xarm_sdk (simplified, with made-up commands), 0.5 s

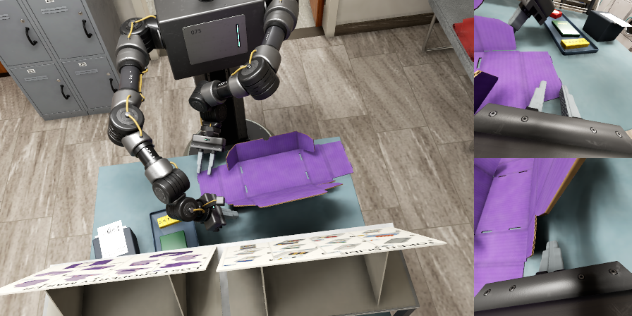R 673 -84 22, -7 69 -72, 99 10 0, 0. L 478 -145 17, 77 -37 -51, -44 -90 0, 28. Base. Camera 1301 -112 1279, -55 6 -83, 23 97 -8
right.set_servo_cartesian([673.4, -84.2, 22.2, 180.0, -43.9, 95.9])
right.set_gripper_position(0)
left.set_servo_cartesian([477.9, -145.0, 17.1, -179.7, -59.1, -26.2])
left.set_gripper_position(213)
base.move(0.0, 0.0, 0.0)

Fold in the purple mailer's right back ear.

right.set_servo_cartesian([646.6, -84.3, 33.0, 179.9, -44.3, 95.6])
left.set_servo_cartesian([478.0, -144.2, 5.4, -179.4, -57.0, -26.4])
